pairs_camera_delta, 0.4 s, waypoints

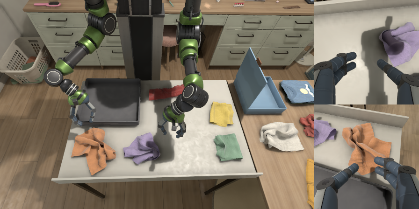R -343 80 856, 17 95 27, -93 25 -27, 32, tips 0 -25 145, 12 24 146, -12 24 147. L 66 129 812, -2 75 66, -99 -10 9, 42, tips 0 30 145, 12 -29 146, -12 -29 146. Base. Camera 868, 3 -55 -83

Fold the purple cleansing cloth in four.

R: position x=-1 y=+0 z=+0 rotation rx=+0.0 ry=+0.1 rz=+0.0 grip=+1 thumb thumb_x=+0 thumb_y=+0 thumb_z=+0 index index_x=+0 index_y=+1 index_z=+0 middle middle_x=+0 middle_y=+1 middle_z=+0 | L: position x=-19 y=+0 z=+0 rotation rx=+0.5 ry=-1.1 rz=-1.1 grip=+8 thumb thumb_x=+0 thumb_y=+4 thumb_z=+0 index index_x=+0 index_y=-4 index_z=+0 middle middle_x=+0 middle_y=-4 middle_z=+0 | base forward=+0 left=+0 turn_left=+0.0
